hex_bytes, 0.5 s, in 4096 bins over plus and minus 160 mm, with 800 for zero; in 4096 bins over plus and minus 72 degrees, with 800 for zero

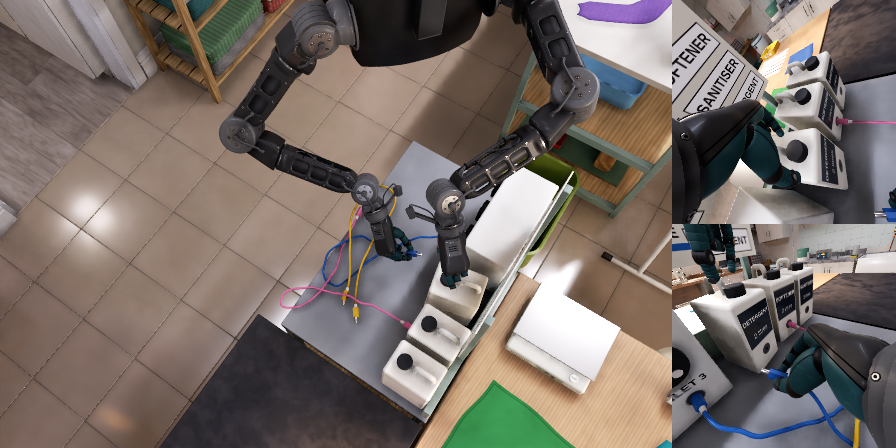R 120 1553 566, 64 76 -12, -19 0 -98, 3, tips 16 33 124, 16 58 125, 7 44 66, -10 41 57. L 207 1411 468, 14 99 1, -13 1 99, 42, tips 15 -8 124, 15 -85 125, 6 -44 74, -10 -40 66. Base. Camera 1638, -5 92 39, 100 5 0

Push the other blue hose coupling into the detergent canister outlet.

7BAA9C96D7538058DDFFF8008008008008008008018027E280080C7EC800800800800800800919800800800800800800800800800800800800800800800
